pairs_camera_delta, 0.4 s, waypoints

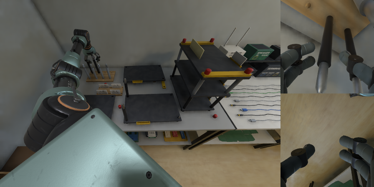R 345 574 473, 17 65 74, -61 -52 60, 36, tips 0 -27 145, 12 26 147, -12 26 147. L -393 -276 827, -13 36 92, -85 44 -29, 35, tips 0 27 145, 12 -26 146, -12 -26 146. Base. Head 40 50. Camera 1402, 0 -64 -77

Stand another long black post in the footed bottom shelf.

R: position x=+0 y=+0 z=+0 rotation rx=+0.1 ry=+0.0 rz=+0.0 grip=+1 thumb thumb_x=+0 thumb_y=+0 thumb_z=+0 index index_x=+0 index_y=+1 index_z=+0 middle middle_x=+0 middle_y=+1 middle_z=+0 | L: position x=+0 y=+0 z=-1 grip=-21 thumb thumb_x=+0 thumb_y=-9 thumb_z=+0 index index_x=+0 index_y=+9 index_z=+0 middle middle_x=+0 middle_y=+9 middle_z=+0 | base forward=+0 left=+0 turn_left=+0.0
